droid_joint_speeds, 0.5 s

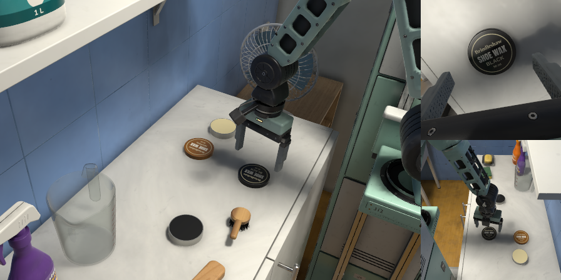R joints 78 18 -11 138 13 25 -89, 237 -448 69, 4 0 -100, -22 -98 -1, 100. Torso joints 652. Camera 1009 -213 725, -72 -33 -61, -46 88 6

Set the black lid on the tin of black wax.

[0.02, 0.03, 0.02, 0.01, 0.03, -0.04, -0.03, 0.09, 0.000]
